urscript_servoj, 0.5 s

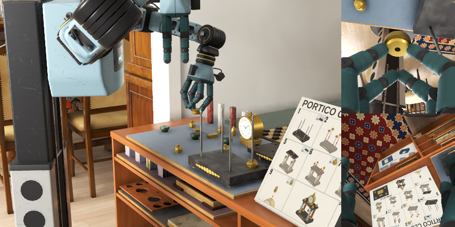R joints 128 73 -85 136 129 -109 -19, 268 -231 424, 0 0 -100, 0 100 0, 112, tips 19 -66 131, 19 66 131, -19 66 131, -19 -66 131. L joints 75 78 -87 126 -79 84 -6, 315 246 186, -27 -21 -94, 61 -79 0, 20, tips 18 17 131, 19 -19 131, -19 -6 127, -19 6 127. Torso joints 752. Base. Camera 276 -1463 603, -2 97 -25, 100 1 -2
servoj([2.2338, 1.2718, -1.4765, 2.3788, 2.2599, -1.9031, -0.3342]) # right
rq_move(0) # right
set_thumb([0.019, -0.066, 0.131]) # right
set_index([0.019, 0.066, 0.131]) # right
set_middle([-0.019, 0.066, 0.131]) # right
set_ring([-0.019, -0.066, 0.131]) # right
servoj([1.3032, 1.3625, -1.5177, 2.1949, -1.3869, 1.4646, -0.1114]) # left
rq_move(209) # left
set_thumb([0.018, 0.017, 0.131]) # left
set_index([0.019, -0.019, 0.131]) # left
set_middle([-0.019, -0.006, 0.127]) # left
set_ring([-0.019, 0.006, 0.127]) # left
set_torso([0.752])
set_base([0.000, 0.000, 0.0000])

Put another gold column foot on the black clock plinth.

servoj([2.2350, 1.2728, -1.4754, 2.3795, 2.2628, -1.9034, -0.3334]) # right
servoj([1.4308, 1.0734, -1.4628, 2.0119, -1.2874, 1.5753, 0.0239]) # left
rq_move(242) # left
set_thumb([0.018, 0.007, 0.127]) # left
set_index([0.019, -0.001, 0.125]) # left
set_middle([-0.019, -0.003, 0.126]) # left
set_ring([-0.019, 0.002, 0.126]) # left
set_base([0.000, 0.000, -0.0002])
